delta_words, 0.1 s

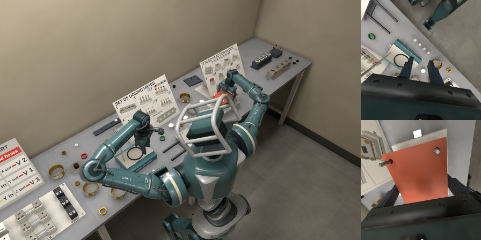R 316 1169 1403, -11 99 11, 67 15 -73, 110. L -169 1003 803, 0 100 1, -30 1 -96, 37. Base. Camera 2094, 0 71 71, 100 0 0

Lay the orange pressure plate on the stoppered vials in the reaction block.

R left 1 up 2 tipaway 1 tipleft 1 L right 0 B500500500
